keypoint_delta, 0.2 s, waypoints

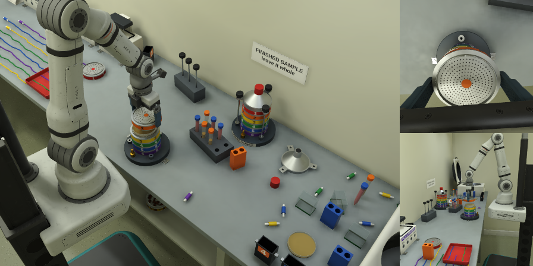R -188 1026 1063, 1 100 0, 76 0 -65, 107. Base. Camera 1203, 0 72 69, 100 0 0

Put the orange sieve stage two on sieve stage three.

R494511506506499495490501507 B500500500
